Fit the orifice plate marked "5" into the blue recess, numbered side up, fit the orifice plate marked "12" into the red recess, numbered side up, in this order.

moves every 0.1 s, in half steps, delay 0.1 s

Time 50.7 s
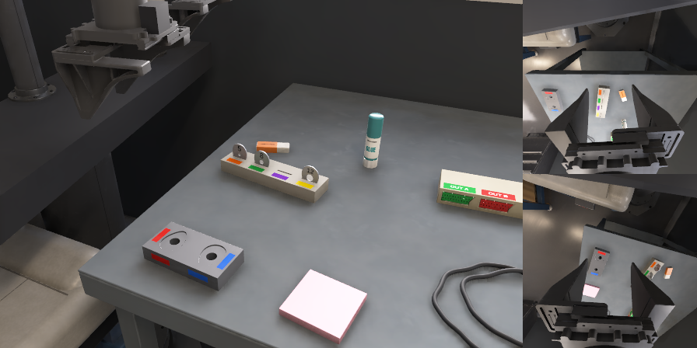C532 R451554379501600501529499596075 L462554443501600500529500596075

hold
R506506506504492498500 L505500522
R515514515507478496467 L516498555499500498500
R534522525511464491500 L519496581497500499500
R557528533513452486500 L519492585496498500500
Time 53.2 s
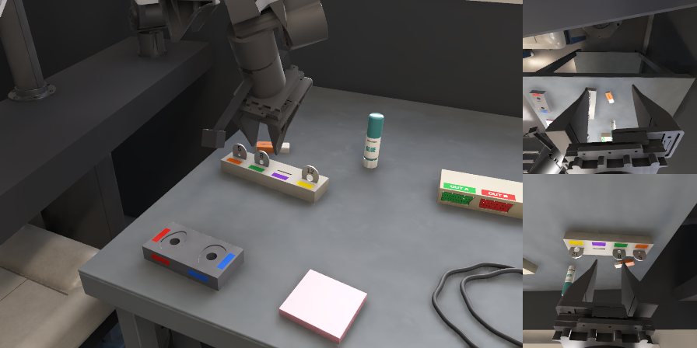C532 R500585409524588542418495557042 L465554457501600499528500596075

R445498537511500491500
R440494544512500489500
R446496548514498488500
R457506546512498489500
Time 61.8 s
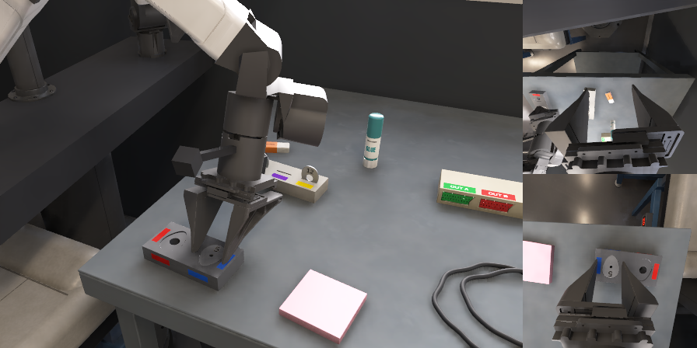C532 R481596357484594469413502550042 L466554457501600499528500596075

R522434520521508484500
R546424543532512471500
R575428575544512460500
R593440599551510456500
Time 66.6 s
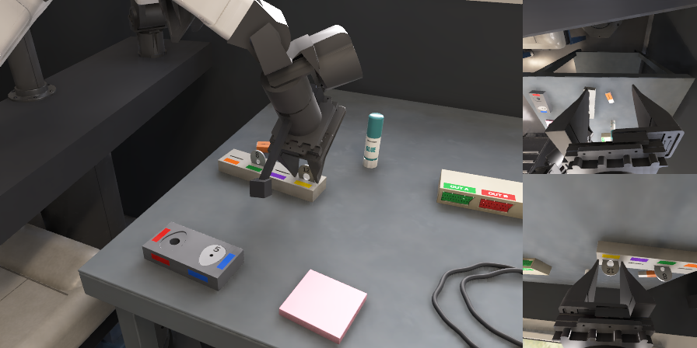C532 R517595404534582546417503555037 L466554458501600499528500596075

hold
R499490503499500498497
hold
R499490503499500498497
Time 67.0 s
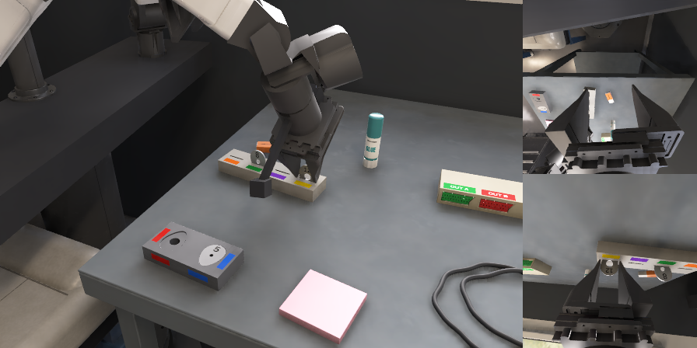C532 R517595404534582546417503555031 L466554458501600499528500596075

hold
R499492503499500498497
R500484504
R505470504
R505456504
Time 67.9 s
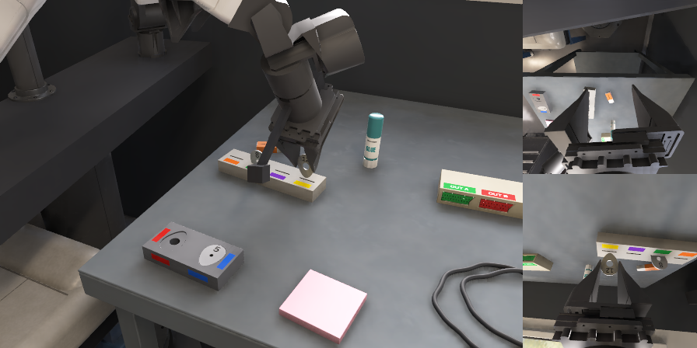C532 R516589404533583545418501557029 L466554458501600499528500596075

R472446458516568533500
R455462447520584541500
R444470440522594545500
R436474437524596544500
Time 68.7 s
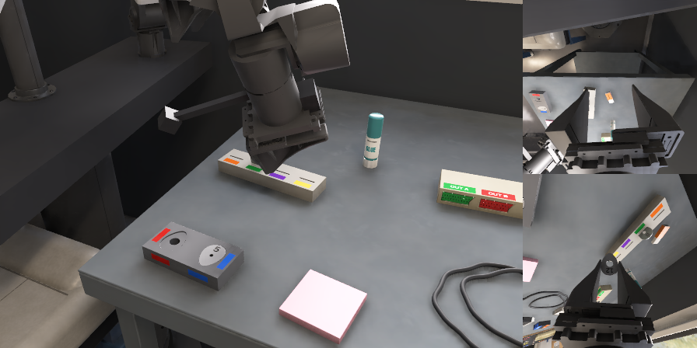C532 R500581387531588536505461592029 L466554458501600499528500596075

R419496435523598542500
R421498436523598542500
R425500439522598540500
R424502441522598540500
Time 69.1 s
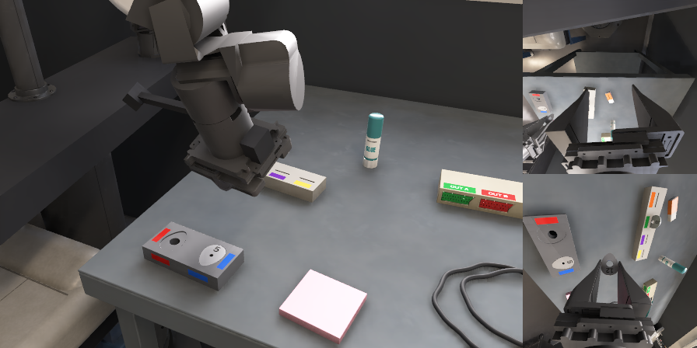C532 R487581377527591531562458566029 L466554458501600499528500596075

R423506442524600539500
R425510443523600538500
R432514446520600537500
R442516452518594533500
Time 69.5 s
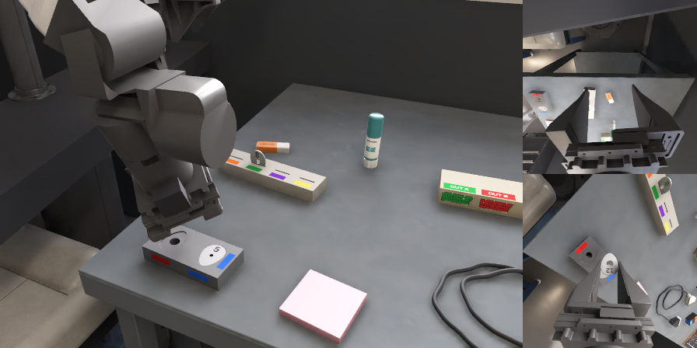C532 R475583367523593530595472514029 L466554458501600499528500596075

R454516462517588532500
R464516472515578528500
R477518483513568523500
R487522498510550518500
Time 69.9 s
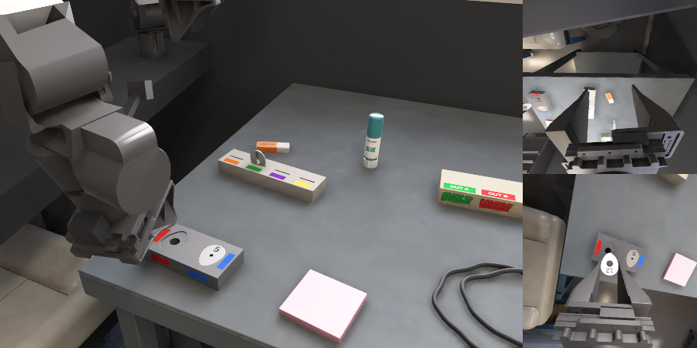C532 R467586361520594529593491464029 L466554458501600499528500596075

R496530514508532514500
R500526516503516510500
R501520513501506506500
hold
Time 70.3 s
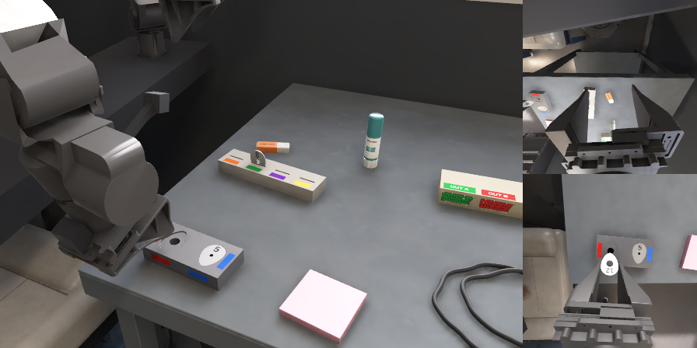C532 R467590363519594529585499448029 L465554458501600499528500596075

hold
hold
R499522514500502504500
R504532523496504505500
R505534525496506505500
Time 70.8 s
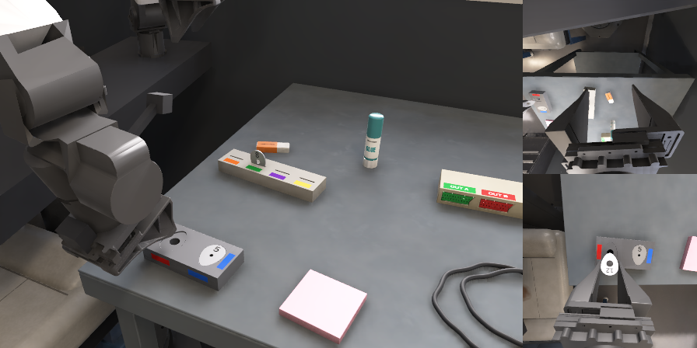C532 R467590363518594529585500448029 L466554458501600499528500596075

R504532520496506505500
R503528514499504503500
R501524513503500501500
R501520513503500501500
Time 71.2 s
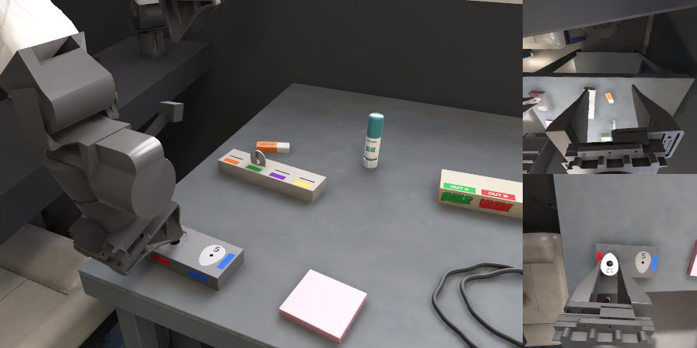C532 R468595367518595527584499445029 L466554458501600499528500596075

R501514515
R502512517
R501512518
R502512520504500503500
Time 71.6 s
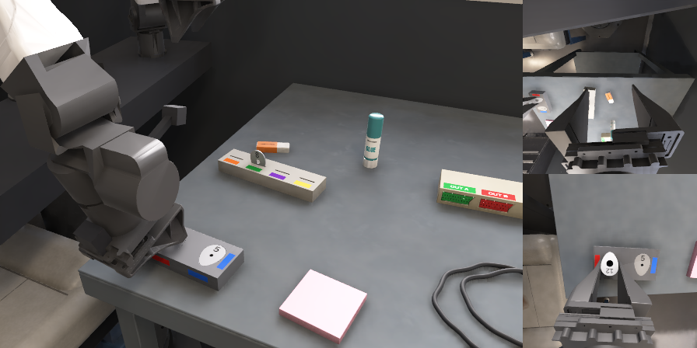C532 R469596367519595526583498445029 L466554458501600499528500596075

hold
hold
hold
R501512518
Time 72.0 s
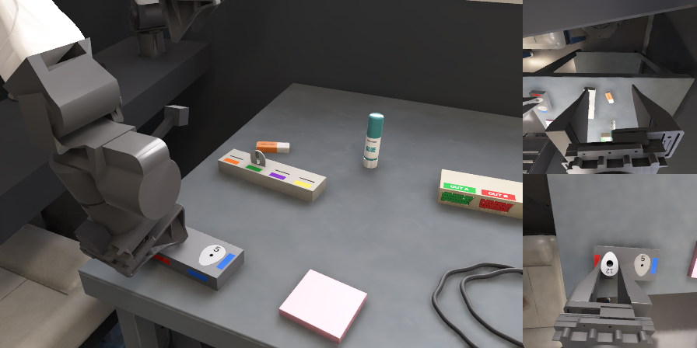C532 R470596367519595526583499444029 L466554458501600499528500596075

R501516518504498503513
hold
hold
hold
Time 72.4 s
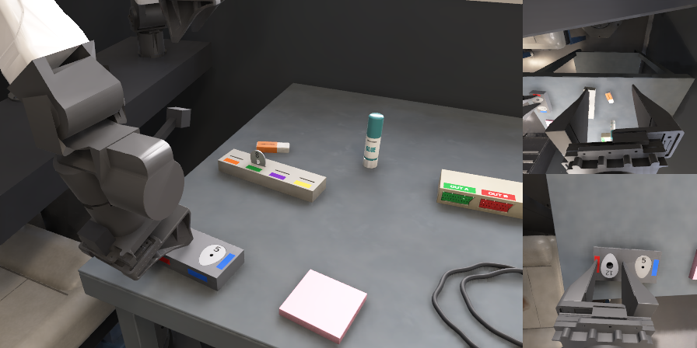C532 R470597368519595526583499444042 L466554458501600499528500596075

hold
hold
R500480509502498499500
R502452504501496497533
R492424498500498496500
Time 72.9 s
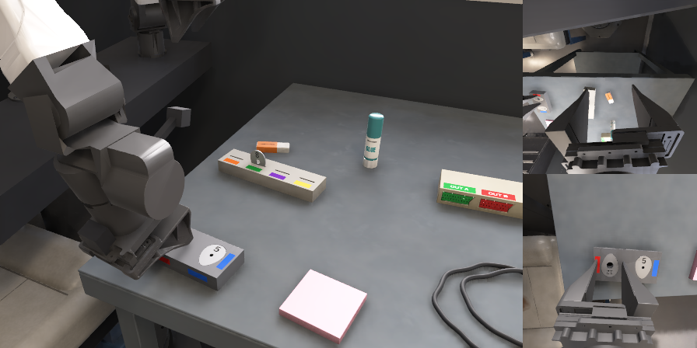C532 R469596368518595526583500444042 L466554458501600499528500596075

R484408491499500494500
R469414497499500494500
R453428505501500497500
R449444512
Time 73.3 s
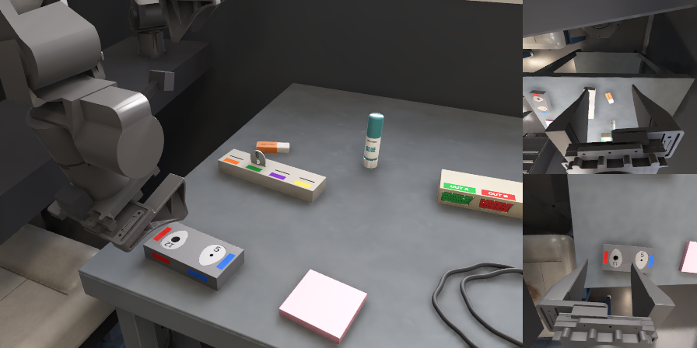C532 R465584368518595526583499445075 L466554458501600499528500596075

R450458516503498501500
R464474513
hold
hold
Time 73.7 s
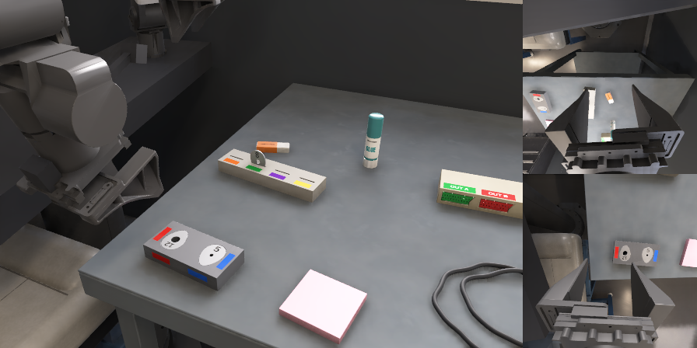C532 R458577370518595526584500445075 L466554458501600499528500596075

R495496503
hold
R495496503
hold
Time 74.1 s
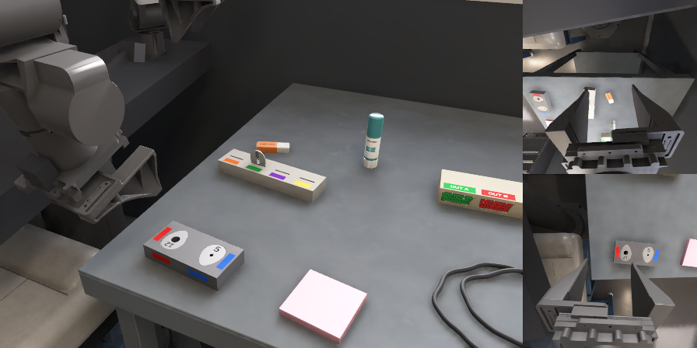C532 R458577370518595526584500445075 L466554458501600499528500596075

hold
hold
hold
hold
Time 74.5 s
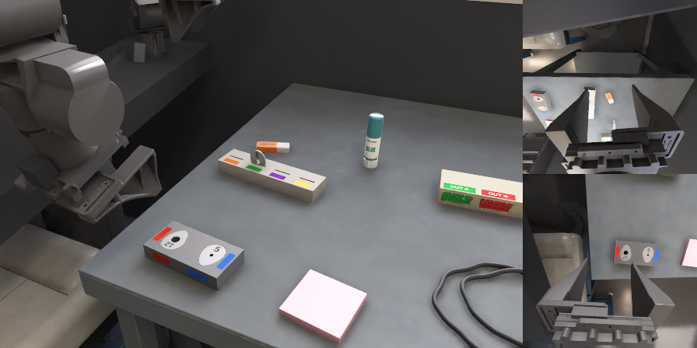C532 R458577370518595526584500445075 L466554458501600499528500596075

done
